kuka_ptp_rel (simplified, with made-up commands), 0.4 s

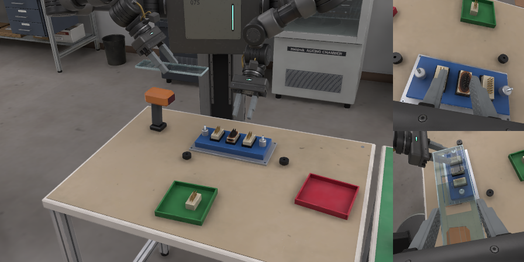R joints 105 39 -83 116 -59 14 -79, 502 -83 258, 15 63 -76, 97 -23 0, 56. L joints 112 22 -125 134 -59 -49 3, 533 149 115, 72 -17 -68, -23 -97 0, 36. Torso joints 619. Camera 1684 246 744, -84 -18 -51, -18 98 -5

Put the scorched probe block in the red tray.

R: PTP_REL {A1 0.03, A2 0.18, A3 0.07, A4 0.20, A5 -0.02, A6 0.03, A7 0.06}
R: GRIP(46.1)
L: PTP_REL {A1 -7.37, A2 -3.16, A3 -1.06, A4 -7.25, A5 4.62, A6 -4.05, A7 -5.54}
